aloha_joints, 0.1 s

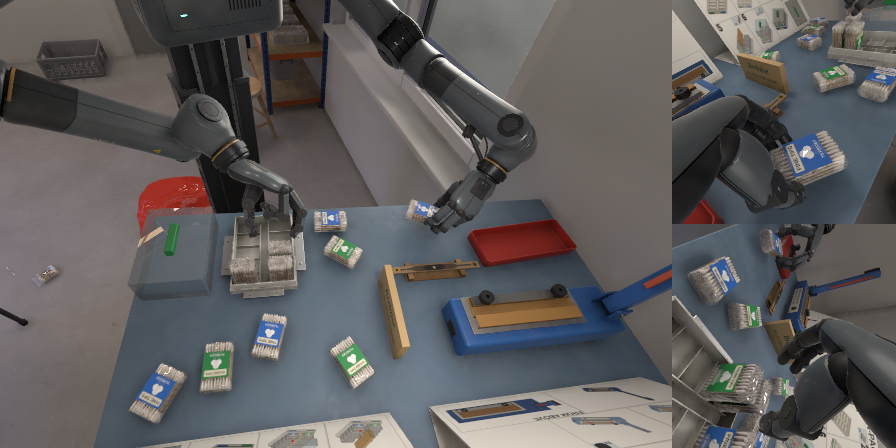R joints 63 65 -104 125 -12 -49 57, 512 -89 122, 56 -25 -79, 50 86 8, 59, tips 16 9 124, 27 84 125, 6 85 125, -13 40 67. L joints 39 35 -16 53 84 -84 -49, 605 273 55, -33 -22 -92, -56 83 0, 43, tips 17 -16 124, 26 -75 125, 6 -75 124, -13 -40 60. Torso joints 774. Camera 869 -224 617, -49 39 -78, 53 84 8
[0.687, 0.607, -0.283, 0.926, 1.460, -1.469, -0.861, 0.45, 0.017, -0.016, 0.124, 0.026, -0.075, 0.125, 0.006, -0.075, 0.124, -0.013, -0.040, 0.060, 1.105, 1.143, -1.813, 2.175, -0.216, -0.849, 0.990, 0.62, 0.016, 0.009, 0.124, 0.027, 0.084, 0.125, 0.006, 0.085, 0.125, -0.013, 0.040, 0.067, 0.774]

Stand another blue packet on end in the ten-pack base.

[0.588, 0.646, -0.253, 1.185, 1.456, -1.458, -0.784, 0.30, 0.018, -0.031, 0.122, 0.025, -0.067, 0.124, 0.006, -0.067, 0.122, -0.013, -0.041, 0.057, 1.069, 1.185, -1.771, 2.178, -0.211, -0.841, 1.120, 0.62, 0.016, 0.008, 0.124, 0.027, 0.085, 0.125, 0.006, 0.085, 0.125, -0.013, 0.040, 0.066, 0.774]
